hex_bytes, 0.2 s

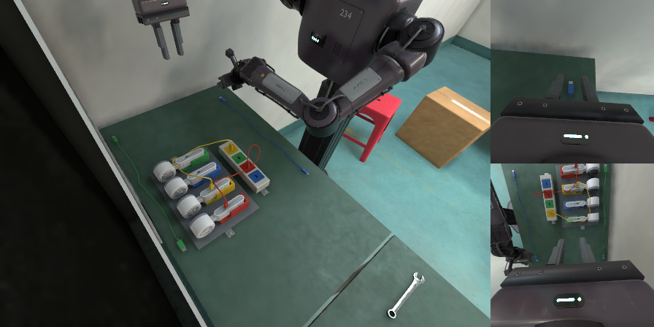R -161 331 606, 14 97 -18, -79 0 -61, 29. L -48 634 930, -45 67 59, 79 0 61, 34. Base. Camera 734, 6 79 61, 100 -7 0

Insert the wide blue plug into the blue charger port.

800800800800800800BCB7B8800844800800800AFC8007FF803
